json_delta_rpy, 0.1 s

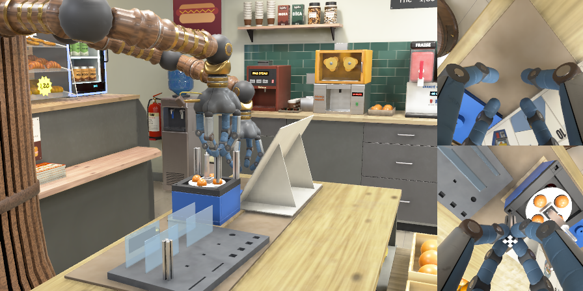R 693 -136 233, 0 0 -100, 28 96 0, 10, tips 0 -15 178, 15 0 178, 0 15 178, -15 0 178. L 721 331 87, 0 0 -100, 27 96 -1, 54, tips 0 36 179, 37 0 179, 0 -37 179, -36 0 179. Base. Camera 890 -1460 493, -14 97 -18, 99 14 -1

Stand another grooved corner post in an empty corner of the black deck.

{"right": {"position": {"x": 0.3, "y": 0.2, "z": -2.2}, "grip": 0.00}, "left": {"grip": 0.28}}
